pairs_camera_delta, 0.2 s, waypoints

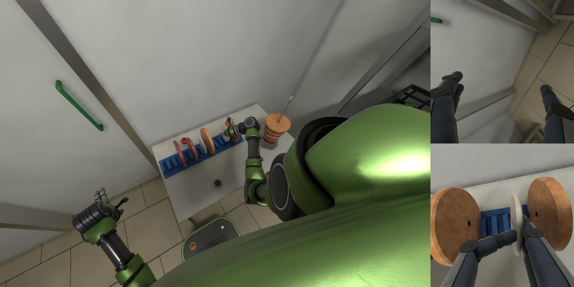R 59 -69 957, -34 2 94, 89 -32 33, 6, tips 0 14 126, 12 37 158, -12 37 158. L -508 285 700, -54 -9 83, 45 81 38, 126, tips 0 75 145, 12 -74 147, -12 -74 147. Base. Head -29 56. Camera 922, 0 -56 -83

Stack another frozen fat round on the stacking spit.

R: position x=+25 y=-26 z=-54 rotation rx=+0.4 ry=-8.2 rz=+9.2 grip=-6 thumb thumb_x=+0 thumb_y=+14 thumb_z=-16 index index_x=+0 index_y=-10 index_z=+0 middle middle_x=+0 middle_y=-10 middle_z=+0 | L: position x=+0 y=+0 z=+0 | base forward=+0 left=+0 turn_left=+0.0
